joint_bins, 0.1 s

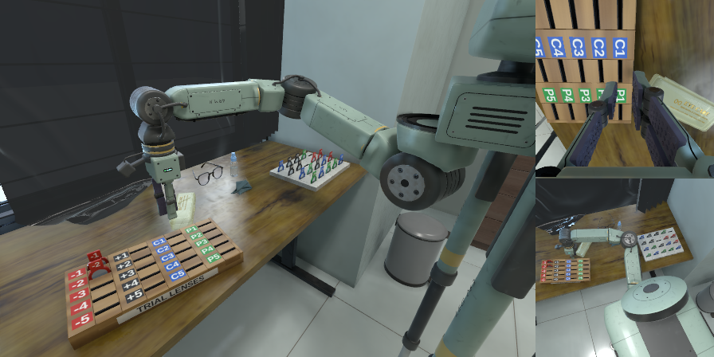R joints 23 107 -90 93 -74 89 -1, 712 225 110, 1 1 -100, 95 -32 0, 18. Torso joints 579. Base. Camera 237 523 451, 49 -75 -44, -83 -55 2

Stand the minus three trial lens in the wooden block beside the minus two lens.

141 128 130 136 128 128 122 38 128 128 128 128
